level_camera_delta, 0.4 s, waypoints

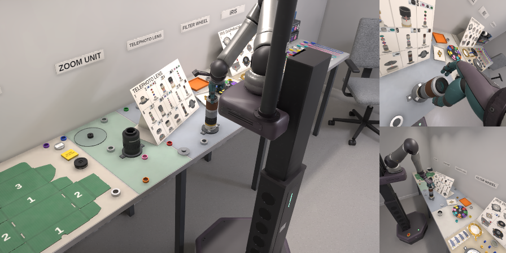R 138 865 1505, 0 100 0, 4 0 100, 71, tips 15 4 124, 24 90 125, 6 90 125, -10 40 66, -21 39 60. Base. Camera 1056, 2 57 82, 100 -3 0

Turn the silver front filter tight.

R500500498500381500501t500500500i500500500m500501500r500501499l500500500 B500500500
